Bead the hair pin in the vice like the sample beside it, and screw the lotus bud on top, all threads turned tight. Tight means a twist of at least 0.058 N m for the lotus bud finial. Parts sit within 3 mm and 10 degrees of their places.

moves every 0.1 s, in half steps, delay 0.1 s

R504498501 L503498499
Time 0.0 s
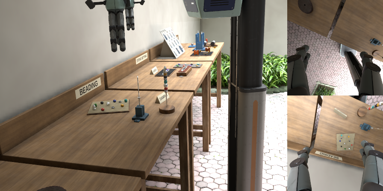C516 R483522662500600500505500400126t500425646i512574647m488574647e544437706 L481523480500600500495500600126t500575645i512426647m488426647e543418459

hold
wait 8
R503492499 L504494501
R503480499e499476497 L504480500e499480502
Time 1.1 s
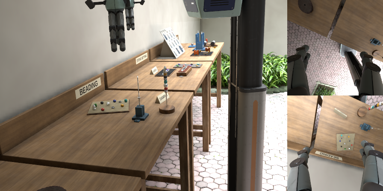C516 R483522662500600500505500400126t500425646i512574647m488574647e544438706 L481522480500600500495500600126t500575645i512426647m488426647e543418459

R504462500e498462499 L503462499e497464501
R504450501e500452500 L503450499e497452501
R504450501e499450497 L504450500e499452504
R504458501e496454499 L504456500e496456500
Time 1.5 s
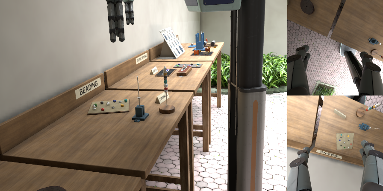C516 R483514662500600500505500400126t500425646i512574647m488574647e544431706 L481515480500600500495500600126t500575645i512426647m488426647e543412459

R504472500e496466500 L502472501e493468502
hold
hold
hold
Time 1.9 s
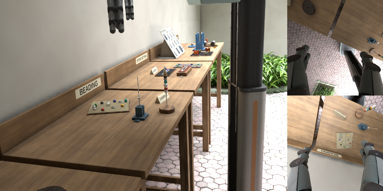C516 R483510662500600500505500400126t500425646i512574647m488574647e544425706 L482510481500600500495500600126t500575645i512426647m488426647e543405459

hold
hold
R508508503t500507500i500493500m500493500
R511518504t500512500i500488500m500488500
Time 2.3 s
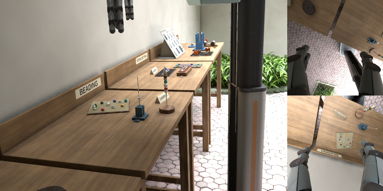C516 R483510662500600500505500400126t500425646i512574647m488574647e544425706 L481510480500600500495500600126t500575645i512426647m488426647e543405459

R509516505t500511500i500489500m500489500
Rt500509499i500490499m500490499
Rt500507500i500489500m500489500 L503498499
Rt500506500i500489500m500489500
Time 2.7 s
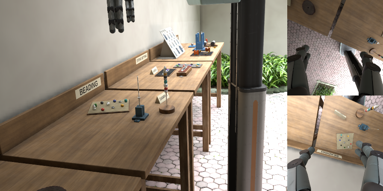C516 R484513663500600500505500400101t500440646i512558647m488558647e545432709 L481510481500600500495500600126t500575645i512426647m488426647e543405460

Rt500506500i500488500m500488500
Rt500506500i500489498m500489498
R506496500t500507500i500489494m500489494
R506496500t500508500i500488488m500488488
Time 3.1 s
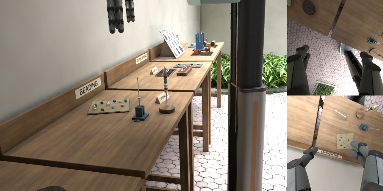C516 R484513663500600500505500400082t500446646i512545646m488545646e545432709 L481510480500600500495500600126t500575645i512426647m488426647e543405459

Rt500509499i500487486m500487486
Rt500509495i500489489m500489489
Rt500509491i500490494m500490494
R504498500t500509488i500490498m500490498
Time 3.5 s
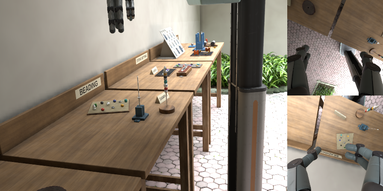C516 R484512663500600500505500400054t500458642i512529631m488529631e545433710 L481510481500600500495500600126t500575645i512426647m488426647e543405459

Rt500512488i500495500m500495500
R505500498497500501500t500510492i500495500m500495500
R505502487492498499500t500508496i500496500m500496500
R505506474485496499500t500506499
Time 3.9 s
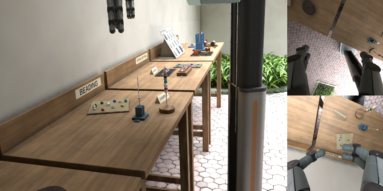C516 R484513662500600498505498400036t500470630i512523631m488523631e545435710 L481510480500600500495500600126t500575645i512426647m488426647e543405459

R505510463479494499500t500506500
R504512448470492500500t500504500i500500499m500500499
R504512437464492500500t500505498i500498499m500498499
R502508430457494501500t500504499i500500501m500500501
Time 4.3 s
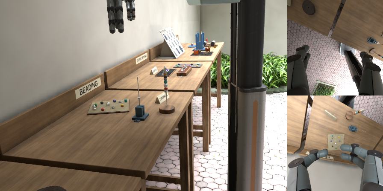C516 R485515653502598482510482402027t500476630i512520630m488520630e545436711 L481510480500600500495500600126t500575645i512426647m488426647e543405459

R499504423450496503500t500503499i500497500m500497500
R492496416444498507500t500500501i500501501m500501501
R484488417443502511500t500500501e496524500
R475480418442508513500
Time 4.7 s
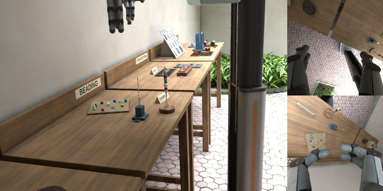C516 R483515633499583444514444418024t500478629i512519631m488519631e545447713 L481510481500600500495500600126t500575645i512426647m488426647e543405459

R464474429443514515500
R451472442442522519500e510562508
R440472461444532520500e514570507
R431476485450542520500e516564504
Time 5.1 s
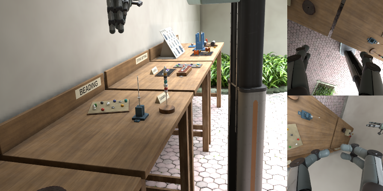C516 R474510621484557420512420441024t500479630i512520631m488520631e545451713 L481510480500600500495500600126t500575645i512426647m488426647e543405459

R424486510460550517500e518556502
R421506535468558512500e522558499
R426526556476562506500e526558499
R435550578485566499500e529554496
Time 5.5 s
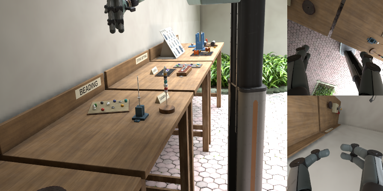C516 R455509626444529423501407464024t500479630i512520631m488520631e550467714 L481510481500600500495500600126t500575645i512426647m488426647e543405459

R453576593497568490500
R474602605505566481500e534550493
R500622609511562470500e538548490
R531640607515558459500
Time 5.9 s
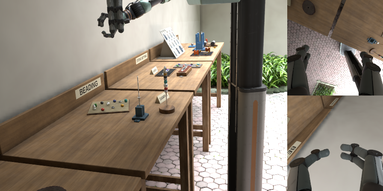C516 R447526645421536451478408468024t500479630i512520631m488520631e555475713 L481510480500600500495500600126t500575645i512426647m488426647e543405459

R553638600521550454500
R565630596524540451500
R577618586525532450500
R590608567521524448500
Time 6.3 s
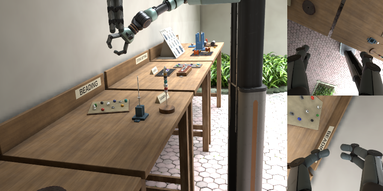C516 R457555666426566484441426469024t500479630i512520631m488520631e563484711 L482510480500600500495500600126t500575645i512426647m488426647e543405459

R603602555517518447500
R607586539512512449500
R611574528509508448500
R610562515505504451500
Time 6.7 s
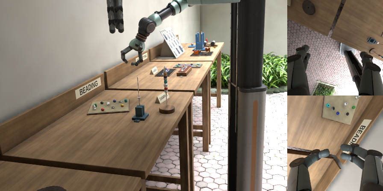C516 R479576677455589501415457470024t500479630i512520631m488520631e569488708 L481510480500600500495500600126t500575645i512426647m488426647e543405460

R602550508501502456500
R592540500499500461500
R584532497498498465500
R569522493498498471500
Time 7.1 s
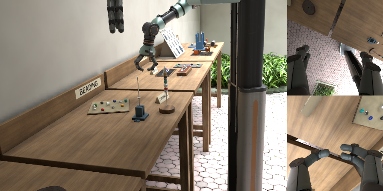C516 R500587679484599502406485470024t500479630i512520631m488520631e573492706 L482510480500600500495500600126t500575645i512426647m488426647e543405460

R555514495498498476500
R541508494498498482500
R525504496497498490500
R513500499498500495500
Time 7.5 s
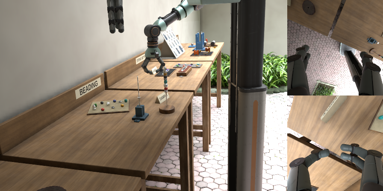C516 R511590677499600500405499469024t500479630i512520631m488520631e576494704 L482510480500600500495500600126t500575645i512426647m488426647e543405460

hold
hold
hold
hold
R500500500
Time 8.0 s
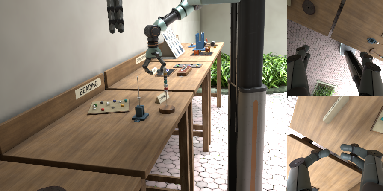C516 R511590678500600500405500469024t500479630i512520631m488520631e576494705 L481510480500600500495500600126t500575645i512426647m488426647e543405460

R498500499
hold
hold
hold
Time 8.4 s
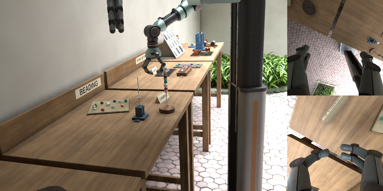C516 R511590677500600500405500469024t500479630i512520631m488520631e576495704 L481510480500600500495500600126t500575645i512426647m488426647e543405460

B500501502
B501504511
B502510527
B502517544
B502523558
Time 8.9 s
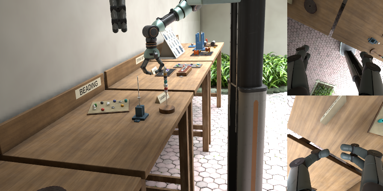C516 R507591674500600499406500466024t500479630i512520631m488520631e571495702 L485510477500600500491500600126t500575645i512426647m488426647e546405457

B503527567
B503528570
B503528572
B503526567
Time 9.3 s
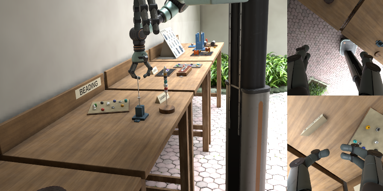C516 R488590644500600500415500447024t500479630i512520631m488520631e542495684 L507510445500600500471500596126t500575645i512426647m488426647e575405439

B503521557
B502516542
B501510527
B500504510
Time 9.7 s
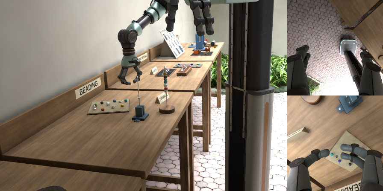C516 R479590622500600500424500435024t500479630i512520631m488520631e530495672 L526510429500600500458500591126t500575645i512426647m488426647e591405433

hold
hold
hold
hold
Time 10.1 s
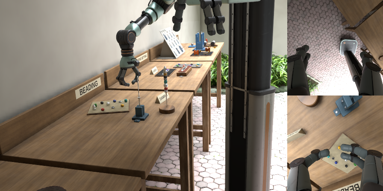C516 R479590620500600500425500434024t500479630i512520631m488520631e528495670 L529510428500600500456500590126t500575645i512426647m488426647e593405432

hold
hold
hold
hold
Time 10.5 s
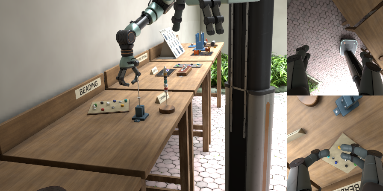C516 R478590620500600500425500434024t500479630i512520631m488520631e528495670 L529510427500600500456500590126t500575645i512426647m488426647e593405432

hold
R488508504500494500500
R470518506500484500500
R447530510500466500500
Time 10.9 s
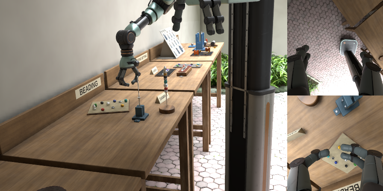C516 R477592621500600500427500432024t500479630i512520631m488520631e529499668 L529510428500600500456500590126t500575645i512426647m488426647e593405432

R431542515500448500500
R422554516499434502500
R422560514499432502500
R443556511502448501500
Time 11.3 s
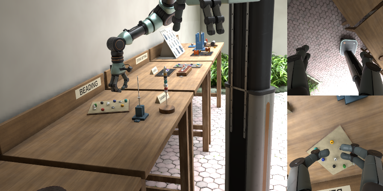C516 R464600623501600499452500412024t500479630i512520631m488520631e528511659 L529510427500600500456500590126t500575645i512426647m488426647e593405432

R461552507502466501500
R483538505501484503500
R495524502
R501512503
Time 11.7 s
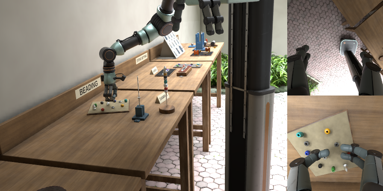C516 R455611624501600500477500403024t500479630i512520631m488520631e524521647 L528510427500600500456500590126t500575645i512426647m488426647e593405432

R499506502
hold
hold
R502498501
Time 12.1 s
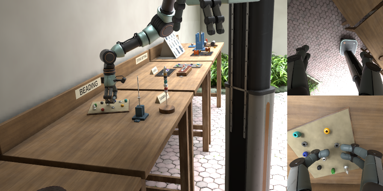C516 R454613625500600500477500403024t500479630i512520631m488520631e524522646 L529510428500600500456500590126t500575645i512426647m488426647e593405432

hold
hold
hold
R503516499498500499500
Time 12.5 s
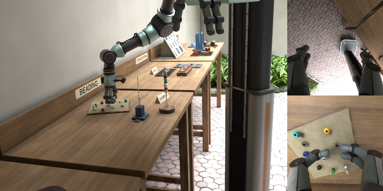C516 R454613625500600500477500403024t500479630i512520631m488520631e524522646 L529510427500600500456500590126t500575645i512426647m488426647e593405432

R505532498496500500500
R505536498495500502500
R503528499495500502500
R500518500
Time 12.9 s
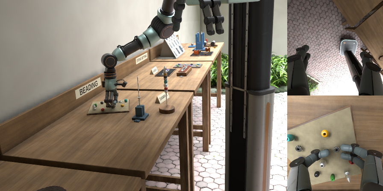C516 R455619624499600497477497403024t500479630i512520631m488520631e524524643 L528510427500600500456500590126t500575645i512426647m488426647e593405432

R502508501
R502504501
hold
hold
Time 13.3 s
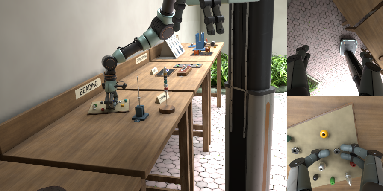C516 R455620624499600497477496403024t500479629i512520631m488520631e524525642 L529510427500600500456500590126t500575645i512426647m488426647e593405432

Rt500500501
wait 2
R502500501t500504501i500495500m500495500
hold
Ri500495500m500495500
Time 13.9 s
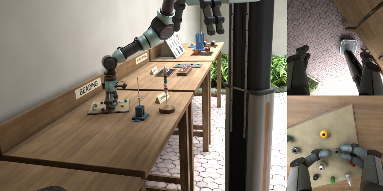C516 R455620624499600497477497403021t500481629i512518631m488518631e524525642 L529510427500600500456500590126t500575645i512426647m488426647e593405432

R503500499t500503501i500495500m500495500
Ri500495500m500495500
Rt500503501i500495500m500495500
Rt500503500i500495500m500495500
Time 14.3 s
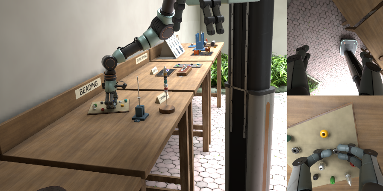C516 R455620624499600497477497403011t500484630i512512631m488512631e524525642 L529510427500600500456500590126t500575645i512426647m488426647e593405432

Rt500504500i500495500m500495500
Rt500499500i500494500m500494500
Rt500500499i500499499m500499499
Rt500501498i500499498m500499498
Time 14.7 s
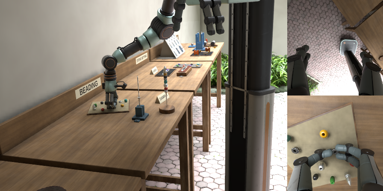C516 R455620624499600496477496403006t500485630i512508631m488508632e524525642 L529510427500600500456500590126t500575645i512426647m488426647e593405432

hold
Rt500502499i500500499m500500499
hold
hold
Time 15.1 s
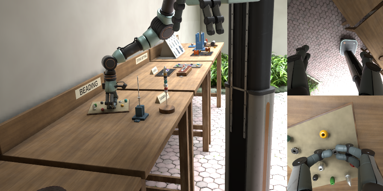C516 R455620624499600496477496403006t500486628i512509630m488509630e524525642 L529510427500600500456500590126t500575645i512426647m488426647e593405432

R502496501
R502482501
R502464501
R508438496500508500500
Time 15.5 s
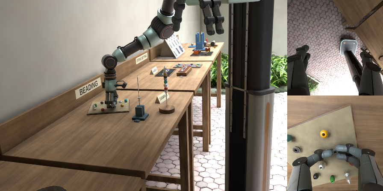C516 R455618624499600496477496403007t500486629i512509630m488509630e524524643 L528510427500600500456500590126t500575645i512426647m488426647e593405432

R515418488500516500500
R528410476500524500500
R539410463501532498500
R549412454501538498500
